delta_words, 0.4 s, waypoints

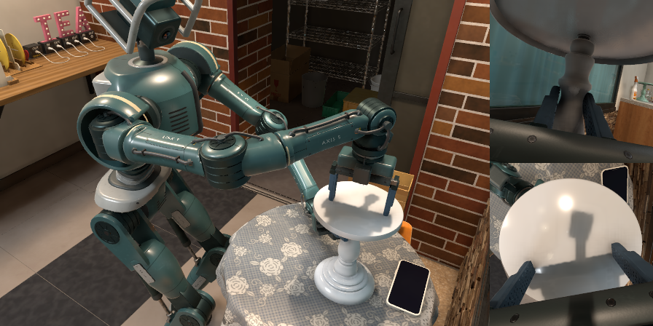R 249 547 688, 0 100 0, 89 0 -45, 110. L 247 643 687, 21 -36 -91, -97 1 -23, 33. Base. Camera 1562, -1 54 84, 100 1 0

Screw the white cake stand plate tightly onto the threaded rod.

R right 2 up 11 near 3 cw 2 tipleft 1 close 44 L right 3 down 2 near 3 ccw 1 tipleft 1 open 27 B500500500
